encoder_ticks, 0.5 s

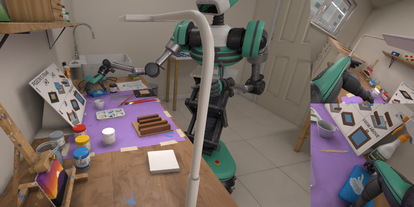R joints 41 23 71 68 10 -77 -59, 414 -693 765, 5 -2 -100, 96 -29 6, 96, tips 17 -24 117, 21 113 120, 4 91 125, -12 91 122, -28 111 97. L joints -11 10 -21 130 -36 -15 105, 475 43 962, 65 -75 -12, -74 -58 -35, 96, tips 15 12 123, 21 -106 124, 4 -106 125, -13 -107 122, -28 -104 102. Torso joints 224. Base. Camera 1245 266 1223, -79 -46 -41, -50 86 1
2518,2306,2853,2821,2160,1170,1374,96,17,-24,117,21,113,120,4,91,125,-12,91,122,-28,111,97,1922,2166,1810,3533,1643,1879,3243,96,15,12,123,21,-106,124,4,-106,125,-13,-107,122,-28,-104,102,224,0,0,2048

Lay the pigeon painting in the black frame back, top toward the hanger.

2537,2271,2829,2967,2087,1112,1504,96,15,-20,119,21,113,120,4,84,124,-12,87,122,-28,111,97,1922,2167,1810,3533,1644,1879,3243,96,15,12,123,21,-106,124,4,-106,125,-13,-107,122,-28,-104,102,224,0,0,2048
